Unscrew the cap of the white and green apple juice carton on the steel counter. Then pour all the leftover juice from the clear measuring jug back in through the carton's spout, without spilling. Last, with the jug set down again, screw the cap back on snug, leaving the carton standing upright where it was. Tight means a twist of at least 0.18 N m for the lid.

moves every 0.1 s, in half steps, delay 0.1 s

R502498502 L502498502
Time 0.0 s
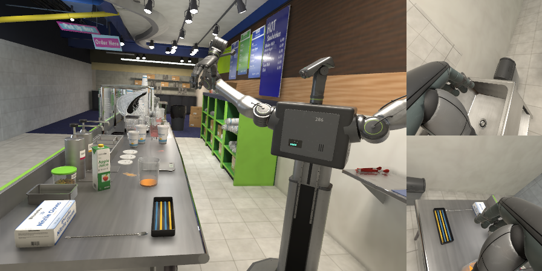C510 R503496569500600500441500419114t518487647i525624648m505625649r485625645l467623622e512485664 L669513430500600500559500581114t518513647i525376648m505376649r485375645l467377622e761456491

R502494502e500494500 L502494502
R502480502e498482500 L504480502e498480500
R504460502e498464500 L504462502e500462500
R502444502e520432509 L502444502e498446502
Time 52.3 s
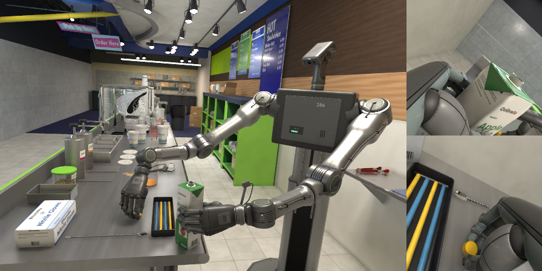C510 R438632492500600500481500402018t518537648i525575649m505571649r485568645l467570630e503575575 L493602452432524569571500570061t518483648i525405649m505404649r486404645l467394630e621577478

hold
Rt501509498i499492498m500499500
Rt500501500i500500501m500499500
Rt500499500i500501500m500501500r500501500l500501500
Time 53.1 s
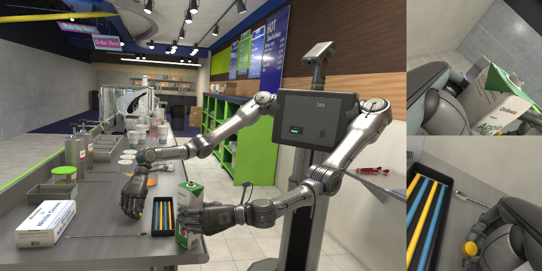C510 R438632492500600500481500402022t517535648i525577650m505573649r485569645l467571630e503575575 L494602452432525569571500570061t518483648i525405649m505404649r486404645l467394630e621577478

Rt501491500i500509500m500510501r500510500l500509500
Ri500511499m500510500r500513500l500511500
Rt500495500i500509499r500511500l500511500
Ri500503500
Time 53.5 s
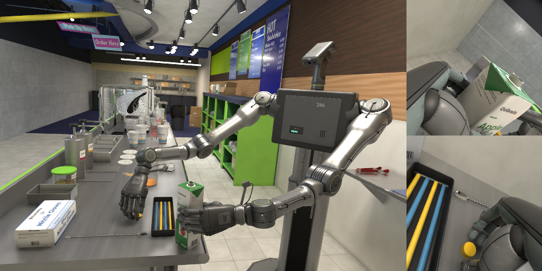C510 R438632492500600500481500402038t518528648i525585649m505582649r485579645l467580630e503575575 L494602452432525569571500570061t518483648i525405649m505404649r486404645l467394630e621577478

Ri500498500
R504492500t500501500
R504486500i500497500
R504472502t500496500i500503500m500505500r500504500l500505500
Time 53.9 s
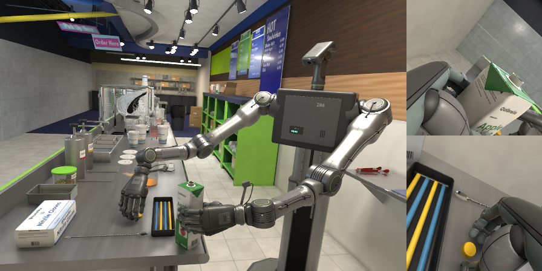C510 R438632492500600500481500402041t518526648i525586649m505585649r485585645l467587630e503575575 L494602452432525569571500570061t518483648i525405649m505404649r486404645l467394630e621577478

R504456502t500492500i500507500m500508500r500508500l500508500
R503442508t500489500i500510500m500511500r500511500l501511500
R502430519501502498500t500489500i500511500m500511500r500511500l501511500
R498424539499504497500t500489500i500511500m500511500r500511500
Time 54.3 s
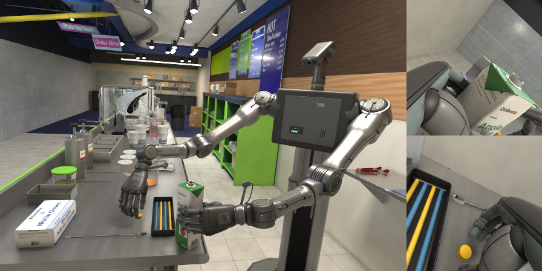C510 R438627492500600500481500402054t518520648i525592649m505592649r485593645l467595630e502574576 L494602452432525569571500570061t518483648i525405649m505404649r486404645l467394630e621577478

R495422560498506495500t500488500i500511500m500511500r500511500l500507500
R492424581498508495500t500488500i500511500m500511500r500511500l500508499
R491424596497510492500t500488500i500511500m500511500r500511500l500509497
R489428608497510492500t500489500i500511500m500511500r500511500l500511496
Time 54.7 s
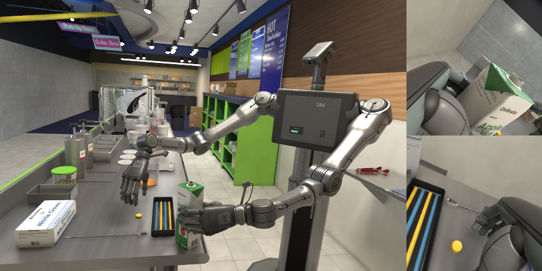C510 R437615500502600499478499402082t518506648i525606649m505606649r485607645l467607630e498572586 L494602452432524569571500570061t518483648i525405649m505404649r486404645l467394630e621577478

R489430613498510490500t500489500i500511500m500511500r500511499l499512495
R487432616498510490500t500489499m500511500r501510499l499510496
R486436618498512490500t500489498i500510498m500511499r501511498l499512494
R487440621498512490500t500488495i500511495m500511496r500511497l500508495
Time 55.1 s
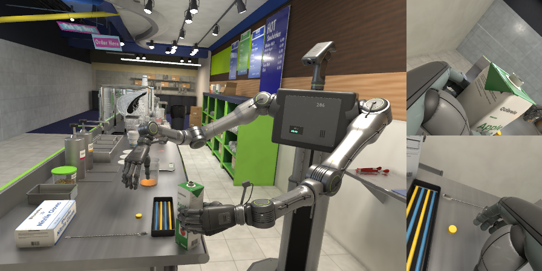C510 R435604517506600497473499404111t518491648i525620649m505620649r485620645l467618625e494568604 L494602452432525569571500570061t518483648i525405649m505404649r486404645l467394630e621577478

R486446623496512489500t500489494i500513494m500511494r500512495l500512492
R487452625496512489500t500488493i500512493m500511493r500509495l500511492
R487460627496512489500t501489493i500512492m500512492r500507494l500512490
R486466629498512490500t503491495r500507494l500509493
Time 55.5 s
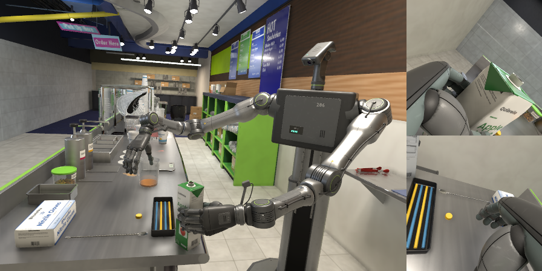C510 R432595537511599495466499406114t518478642i525634643m505634643r485634640l467631617e492559624 L494602452432525569571500570061t518483648i525405649m505404649r486404645l467394630e621577478

R486472629498512490500t499495497r500507495
R485478631498512490500
R487484632496512489500t498500499
R487488627496512489500
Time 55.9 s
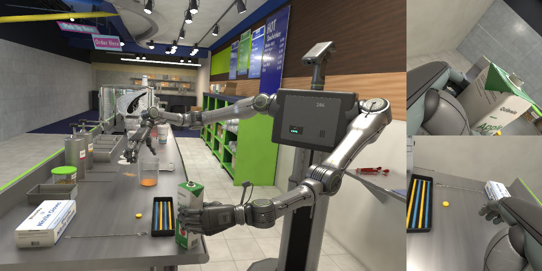C510 R430590558516599493460499408114t518469637i525642637m505642638r485642634l466640610e493548642 L494602452432525569571500570061t518483648i525405649m505404649r486404645l467394630e621577478

R489492617497512492500
R491494596499510493500
R494496571
R498496544500504496500
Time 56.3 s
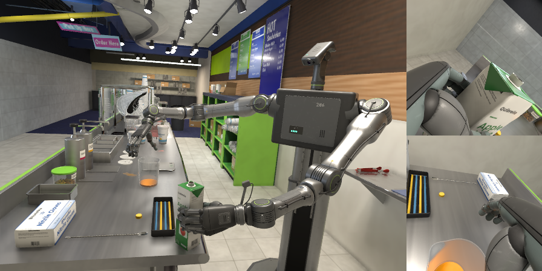C510 R427589577520597489454500411114t517470637i525642637m505642638r485643633l466640610e496538655 L494602452432525569571500570061t518483648i525405649m505404649r486404645l467394630e621577477

R502496523
hold
hold
hold
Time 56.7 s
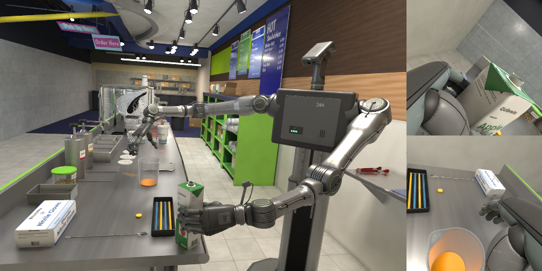C510 R426589583522597489452501412114t517470637i525642637m505642638r485643633l466640610e497535658 L494602452432525569571500570061t518483648i525405649m505404649r486404645l467394630e621577477

R504502500t501501501i500499501m500499501r500499501l500499501
R507508499t501503502i500498501m500499500
R510520498t500501501i500499501m500499501
R513528497l500499501
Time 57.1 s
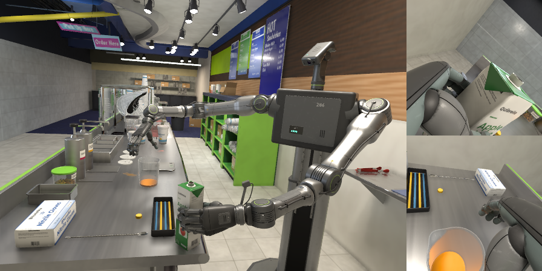C510 R426590583522597489452501412114t518470637i525641638m505641638r485642634l466639610e497536658 L494602452432525569571500570061t518483648i525405649m505404649r486404645l467394630e621577477

R514538498499498502500
R517546497
R517552497
R517552497
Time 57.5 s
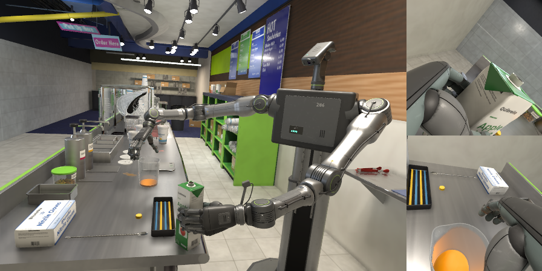C510 R428596582521597489453500412114t518471638i525641638m505641639r485642634l467638611e498540658 L494602452432525569571500570061t518483648i525405649m505404649r486404645l467394630e621577477

R515548496
R515542496500498500500t500501500i500497502m500498501r500498502l500498502
R513530497t500505502i500494504m500495504r500494504l500495504
R510520498r500494504l500495504
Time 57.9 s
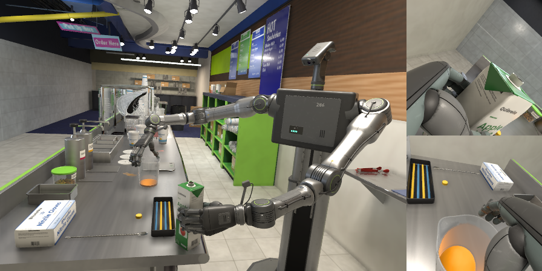C510 R430605581521597489453500412114t518471638i525640638m505641639r485641635l467638611e499546657 L494602452432525569571500570061t518483648i525405649m505404649r486404645l467394630e621577477

R507508499t500504502m500496503
hold
Rt500501502
Rt500501500i500498501m500498500r500497502l500497502
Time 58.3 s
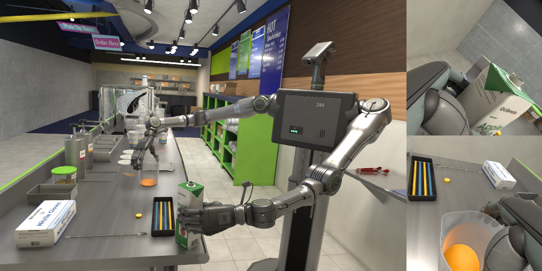C510 R431608581522597489454500411114t518476640i525635642m505636643r485636639l467633615e500548657 L494602452432525569571500570061t518483648i525405649m505404649r486404645l467394630e621577477

Rt501510503i499493503m500495501r500494504l500494504
Rt501500500i500498502m500497502r500497502l500498502
Rt500501502i500501500m500497503r500496502l500497503
Rt500499502m500498503r500495503l500495504
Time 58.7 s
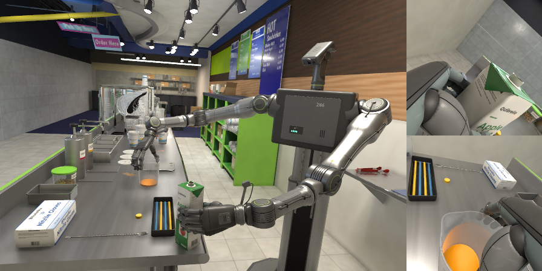C510 R431608581522597489454500411114t518482642i525631644m505632644r485631642l466629618e500548657 L494602452432525569571500570061t518483648i525405649m505404649r486404645l467394630e621577477

Rt500503502m500496503l500495503
Rt500505503i500501499m500495503r500495502l500495503
Rt500501500m500494503r500494501l500495503
Rm500494501r500494500l500496502
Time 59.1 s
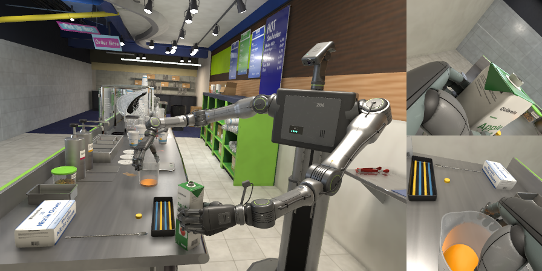C510 R431608581522597489454500411114t518481644i525634643m505628648r485626644l467622623e500548657 L494602452432525569571500570061t518483648i525405649m505404649r486404645l467394630e621577477

Rt500499499m500494501r500495500l500495502
Rm500495500r500495500l500497502
Rt500503500i500499500m500499500r500503500l500505498
Rt500516504i500493503m500496501
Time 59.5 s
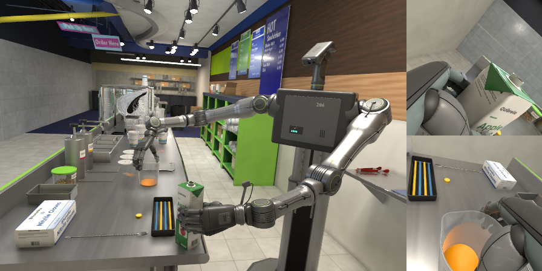C510 R431608581522597489454500411114t518481644i525634642m505622649r486619645l467616626e500548657 L494602452432525569571500570061t518483648i525405649m505404649r486404645l467394630e621577477

Rt500528505i499487504m500493501
Rt500533505i499484505m500490501
Rt501527504m500488501
Ri500486504m500486501
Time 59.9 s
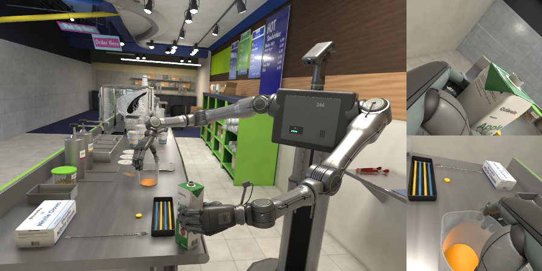C510 R431607581522597489454500411114t518492646i525630644m505622649r485623645l467622623e500548657 L494602452432525569571500570061t518483648i525405649m505404649r486404645l467394630e621577477

Rt501522503
R504498502t500523503
hold
hold
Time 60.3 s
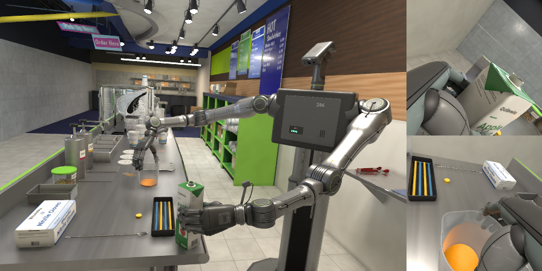C510 R431607581522597489454500411114t518492646i525629644m505622649r485623645l467622623e500548657 L494602452432525569571500570061t518483648i525405649m505404649r486404645l467394630e621577477

R504492502 Lm500510498r499506499
R504484500
R504470500
R504458500
